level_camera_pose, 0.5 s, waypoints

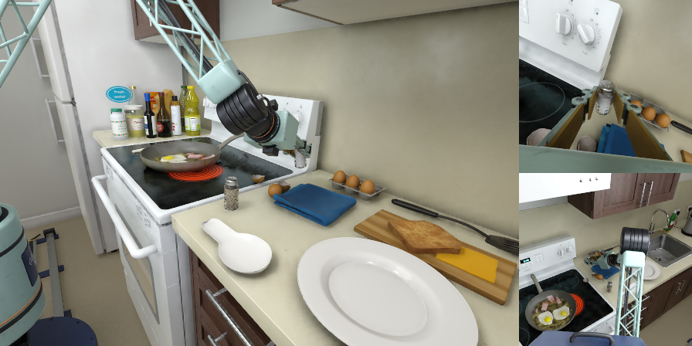R 142 222 802, 52 46 72, 84 -14 -52, 38. Base. Camera 1259, 2 35 94, 100 -4 0
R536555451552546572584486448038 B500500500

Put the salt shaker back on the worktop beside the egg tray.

R559564463566548557567497425024
